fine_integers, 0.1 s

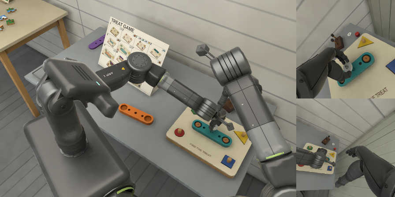R 456 -114 458, 0 0 -100, 100 0 0, 96, tips 15 -12 123, 21 106 124, 4 106 125, -13 107 122, -28 104 102. L 580 -27 108, 0 0 -100, -99 -14 0, 28, tips 15 -24 124, 24 -67 125, 6 -68 126, -10 -41 61, -21 -40 55. Base. Camera -32 -346 1010, 39 52 -76, 81 -59 1
45634,-11417,45831,-22206,-22174,-49,9600,1494,-1206,12306,2112,10565,12424,394,10633,12532,-1255,10669,12163,-2815,10436,10223,57956,-2651,10820,-23723,20563,36,2845,1482,-2406,12445,2377,-6683,12543,612,-6820,12565,-1019,-4134,6055,-2149,-4045,5506,0,0,0

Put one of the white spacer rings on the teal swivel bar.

45613,-11414,45829,-22208,-22181,-50,9600,1492,-1200,12307,2113,10562,12425,393,10631,12533,-1256,10666,12164,-2815,10434,10224,57890,-2627,8100,-23710,20546,16,1354,1582,-2806,12345,2305,-6534,12475,603,-6530,12430,-1030,-4154,6022,-2105,-4044,5508,-20,-8,-2
